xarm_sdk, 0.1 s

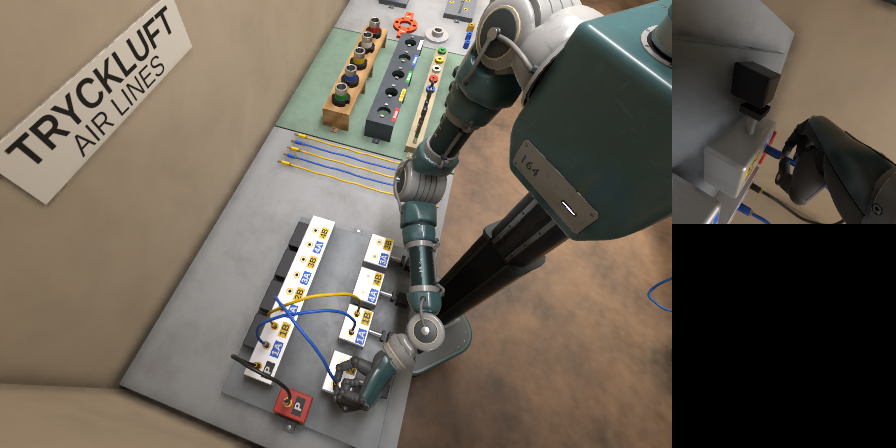R 464 106 89, 82 -46 -34, 46 89 -8, 0, tips 16 37 106, 19 56 107, 7 43 68, -10 41 61, -21 41 54. Base. Camera 476 132 821, -20 -43 -88, -92 40 2
arm.set_servo_cartesian([463.6, 106.2, 89.4, -166.2, 69.7, 165.7])
arm.set_gripper_position(0)
arm.move_thumb(16.1, 37.4, 105.6)
arm.move_index(18.7, 55.9, 107.2)
arm.move_middle(6.7, 43.4, 68.4)
arm.move_ring(-9.8, 40.9, 61.1)
arm.move_little(-21.3, 40.7, 54.3)
base.move(0.0, 0.0, 0.0)

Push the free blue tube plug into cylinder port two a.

arm.set_servo_cartesian([461.8, 106.4, 89.9, -165.7, 70.0, 166.0])
arm.set_gripper_position(92)
arm.move_thumb(18.1, 28.4, 108.6)
arm.move_index(17.7, 64.9, 108.2)
arm.move_middle(5.7, 43.8, 73.9)
arm.move_ring(-9.8, 40.6, 65.6)
arm.move_little(-21.6, 40.4, 56.4)
base.move(-0.1, 0.1, 0.0)
